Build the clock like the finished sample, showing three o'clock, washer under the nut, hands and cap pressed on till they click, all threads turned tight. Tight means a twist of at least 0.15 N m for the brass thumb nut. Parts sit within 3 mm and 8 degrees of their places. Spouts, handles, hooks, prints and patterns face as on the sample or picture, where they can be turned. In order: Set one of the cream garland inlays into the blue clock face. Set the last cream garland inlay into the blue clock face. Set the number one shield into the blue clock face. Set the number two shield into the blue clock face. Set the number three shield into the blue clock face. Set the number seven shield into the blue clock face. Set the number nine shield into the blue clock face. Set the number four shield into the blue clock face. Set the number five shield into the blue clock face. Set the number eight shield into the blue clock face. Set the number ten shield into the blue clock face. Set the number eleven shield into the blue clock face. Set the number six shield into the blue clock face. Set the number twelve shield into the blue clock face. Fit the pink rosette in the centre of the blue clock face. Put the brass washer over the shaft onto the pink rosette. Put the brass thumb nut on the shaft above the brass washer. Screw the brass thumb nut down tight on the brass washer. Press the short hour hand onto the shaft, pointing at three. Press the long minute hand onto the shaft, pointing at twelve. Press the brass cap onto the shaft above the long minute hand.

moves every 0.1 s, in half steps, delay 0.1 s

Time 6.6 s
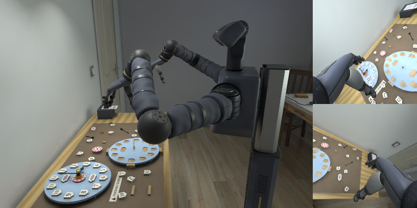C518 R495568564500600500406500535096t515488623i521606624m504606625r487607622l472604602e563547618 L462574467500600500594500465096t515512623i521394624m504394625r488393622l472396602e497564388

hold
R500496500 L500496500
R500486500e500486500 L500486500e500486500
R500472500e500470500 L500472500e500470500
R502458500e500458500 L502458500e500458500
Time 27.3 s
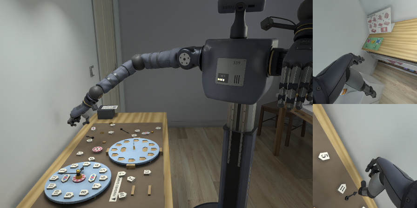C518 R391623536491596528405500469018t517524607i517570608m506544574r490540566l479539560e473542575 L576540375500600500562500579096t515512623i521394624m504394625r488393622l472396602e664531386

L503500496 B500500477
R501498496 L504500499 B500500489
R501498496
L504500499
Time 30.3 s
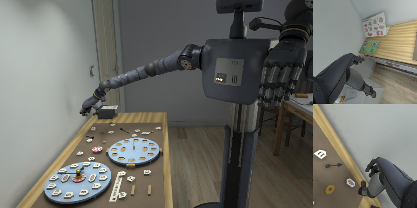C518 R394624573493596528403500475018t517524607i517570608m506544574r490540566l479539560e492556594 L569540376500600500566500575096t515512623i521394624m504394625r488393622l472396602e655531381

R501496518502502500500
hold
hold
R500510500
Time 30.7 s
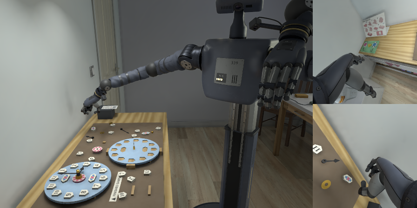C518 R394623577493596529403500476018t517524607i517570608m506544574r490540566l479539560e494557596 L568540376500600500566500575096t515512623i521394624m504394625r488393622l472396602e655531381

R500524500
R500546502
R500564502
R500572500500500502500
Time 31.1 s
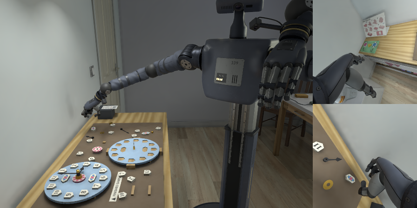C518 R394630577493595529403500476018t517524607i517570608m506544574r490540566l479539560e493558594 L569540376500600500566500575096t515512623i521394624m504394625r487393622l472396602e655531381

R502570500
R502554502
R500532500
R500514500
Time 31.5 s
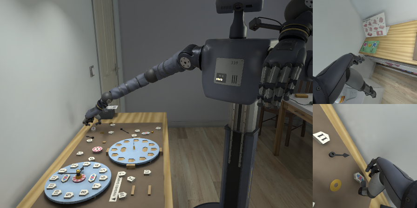C518 R394643578493595529403500476018t517524607i517570608m506544574r490540566l479539560e492565590 L568540376500600500566500575096t515512623i521394624m504394625r488393622l472396602e655531381

hold
hold
R500498500
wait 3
R500504500
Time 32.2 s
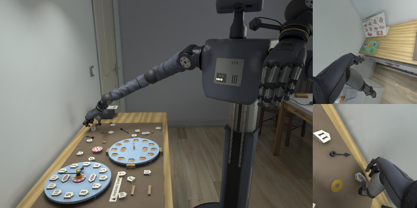C518 R394644578493595529403500476018t517524607i517570608m506544574r490540566l479539560e492566589 L568540376500600500566500575096t515512623i521394624m504394625r488393622l472396602e655531381

R500508500
R500514498
R500520498
R500522498
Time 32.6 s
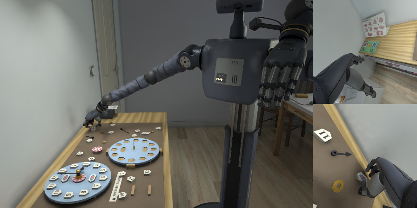C518 R395646577493595529403500476018t517524607i517570608m506544574r490540566l479539560e492568588 L568540376500600500566500575096t515512623i521394624m504394625r488393622l472396602e655531381

R500520500t501504500i501496500
R500514500t501505500i501495500
R500508500i500495500
R500504500t500503500i500495500
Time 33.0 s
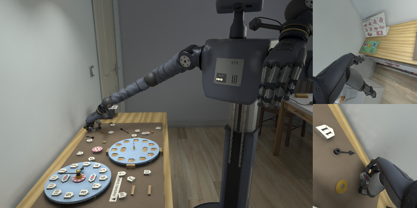C518 R394650577493595529403500476014t517526607i518567608m506544574r490540566l479539560e492570586 L568540376500600500566500575096t515512623i521394624m504394625r488393622l472396602e655531381

Rt500497500i500498500
Rt500499499i500498499m500500499
Rt500502498i500497498m500500497r500500497l500500498
Rt500506498i501495498l501500497
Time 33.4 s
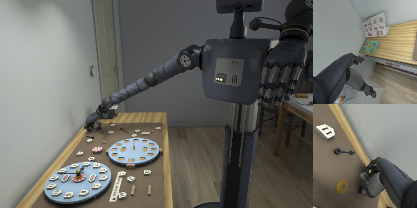C518 R394651577493595529403500476012t517526606i518564607m506544574r490540566l479539560e492571586 L568540376500600500566500575096t515512623i521394624m504394625r488393622l472396602e655531381

Ri501496498m500500497r500500497
Rt501506498i501494498m500500497r500500497l501501497
Rm500500497r500500497
R500498500i501493498m500500497r500500497l500500498
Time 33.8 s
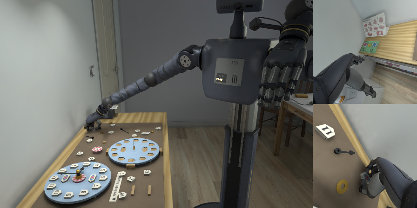C518 R395651577493595529403500476010t517529606i518564607m506544570r490540562l479540556e492571586 L569540376500600500566500575096t515512623i521394624m504394625r488393622l472396602e655531381

R500494500t500505498m500500497r500500497l500500498
R503488496
R510478488498502500500m500500497r500501497l500501498
R520470475498504498500
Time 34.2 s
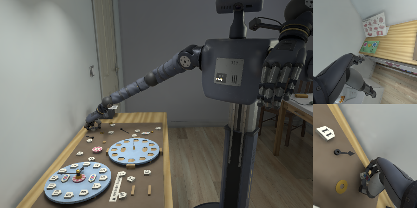C518 R395649577493595529403500476010t518529607i518564608m506544566r490540559l479540553e492570587 L568540376500600500566500575096t515512623i521394624m504394625r488393622l472396602e655531381

R536470453500504498500i501493497m500500497l500501498
R552474436500506500500e523498522
R562478423500508500500m500501498r499501499l500501499
R565480418500508500500
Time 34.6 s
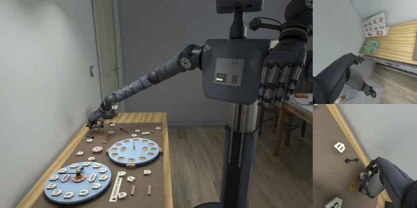C518 R404643566494596529402500480010t518529607i518564608m506544563r490541557l478541551e496568592 L568540376500600500566500575096t515512623i521394624m504394625r487393622l472396602e655531381

R565488416500508498500
R565494414500508498500r500502499
R565498414500508500500
R567500414500508500500e504534476
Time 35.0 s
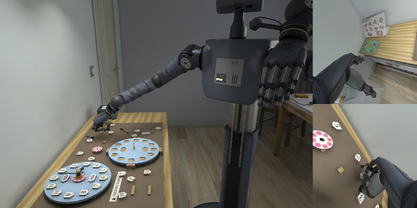C518 R418640547496596529401500487010t518529607i518564608m506545562r490543556l478542551e501574591 L568540376500600500566500575096t515512623i521394624m504394625r488393622l472396602e655531381

R567500414500508498500e501536470
R567500414500508498500e500542462
R567502414498508498500e503548456
R567502414498508500500e503550448
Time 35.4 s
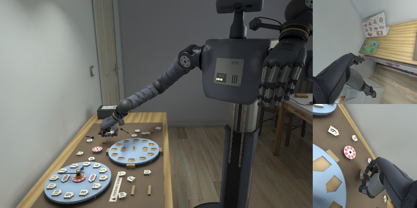C518 R430640531498595530400500492010t518529607i518564608m506545562r490543556l478542551e502582585 L568540376500600500566500575096t515512623i521394624m504394625r488393622l472396602e655531381

R565504414500508500500e504552440
R565506416500508500500e507550434
R562506421500508498500e509546435
R554506432500508498500e510540439
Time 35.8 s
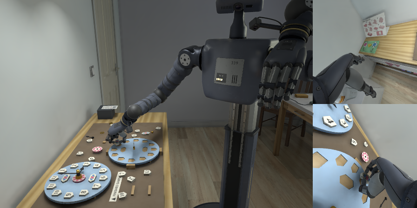C518 R446641510499596529400500499010t518529607i518564608m506545562r490543556l478542551e503593573 L568540376500600500566500575096t515512623i521394624m504394625r488393622l472396602e655531381

R537506449
R523504469500502500500
R510502488
hold
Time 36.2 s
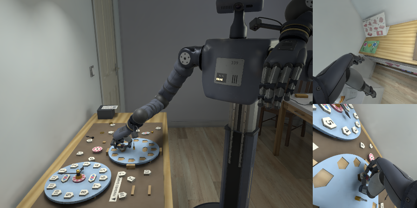C518 R454642500501596530400500502010t518529607i518564608m506545562r490543556l478542551e505600563 L568541376500600500566500575096t515512623i521394624m504394625r488393622l472396602e655531381

hold
hold
hold
R502506502498498500500
R504510503498496500500
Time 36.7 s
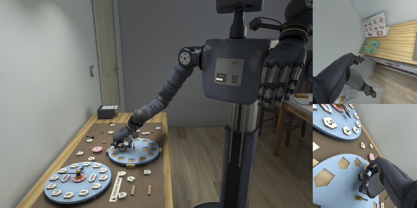C518 R454642500501596529400500502010t518529607i518564608m506545562r490543556l478542551e505600562 L568540376500600500566500575096t515512623i521394624m504394625r488393622l472396602e655531381

R502508502500496500500
R500504500
R500504500
R500506500
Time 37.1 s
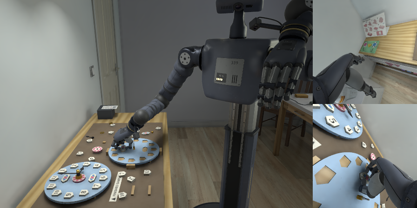C518 R454644501500596529400500500010t518529607i518564608m506545562r490543556l478542551e505600563 L568540376500600500566500575096t515512623i521394624m504394625r488393622l472396602e655531381

hold
R500504500
hold
hold
